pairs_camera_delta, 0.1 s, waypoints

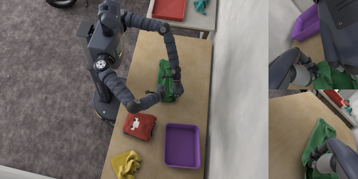R 193 27 1705, 2 43 90, 15 -89 43, 0, tips 15 39 125, 22 52 126, 5 53 125, -13 48 122, -27 49 110. L 323 47 1692, 3 51 86, -20 -84 50, 0, tips 14 -39 124, 20 -52 126, 5 -49 126, -12 -47 122, -28 -49 110. Base. Camera 2382, -2 -45 -89

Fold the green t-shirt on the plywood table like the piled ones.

R: position x=+0 y=-16 z=-9 rotation rx=+0.1 ry=+0.0 rz=+0.0 thumb thumb_x=+4 thumb_y=+39 thumb_z=-21 index index_x=-4 index_y=-22 index_z=-10 middle middle_x=+0 middle_y=-10 middle_z=-5 ring ring_x=+0 ring_y=+1 ring_z=+0 little little_x=+0 little_y=+0 little_z=+0 | L: position x=+0 y=-16 z=-9 thumb thumb_x=+5 thumb_y=-34 thumb_z=-17 index index_x=-1 index_y=+20 index_z=-10 middle middle_x=+0 middle_y=+12 middle_z=-7 ring ring_x=+0 ring_y=-1 ring_z=+0 little little_x=+0 little_y=-1 little_z=+0 | base forward=+0 left=+0 turn_left=+0.0
